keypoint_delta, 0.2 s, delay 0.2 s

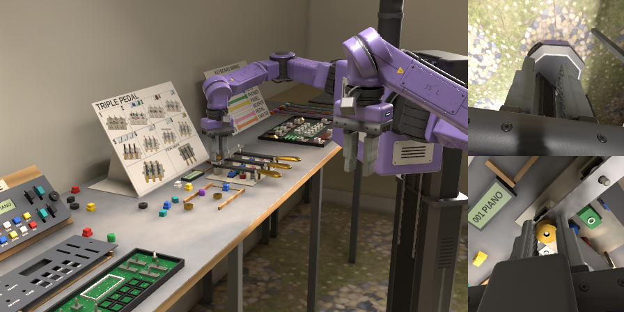R -53 530 1717, 0 100 0, 87 0 49, 25. L 235 332 1004, 0 100 0, -76 0 66, 27. Base. Camera 597, 0 30 96, 100 0 0

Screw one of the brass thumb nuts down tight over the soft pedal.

R499500500510500537491500462 L500500500500500499500500500 B500500500
